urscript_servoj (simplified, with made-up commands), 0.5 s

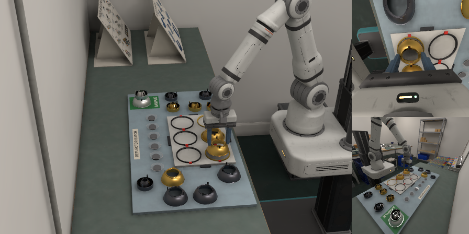R joints -20 14 127 0 39 -70, 434 133 81, 0 0 -100, 100 0 0, 57. Torso joints 420. Base. Camera 772 1612 1166, -10 -83 -54, -99 12 0
servoj([-0.3420, 0.2498, 2.2131, -0.0027, 0.6793, -1.2229])
rq_move(124)
set_torso([0.420])
set_base([0.000, 0.000, 0.0000])

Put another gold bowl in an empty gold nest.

servoj([-0.3381, 0.2586, 2.2165, 0.0012, 0.6681, -1.2224])
rq_move(133)
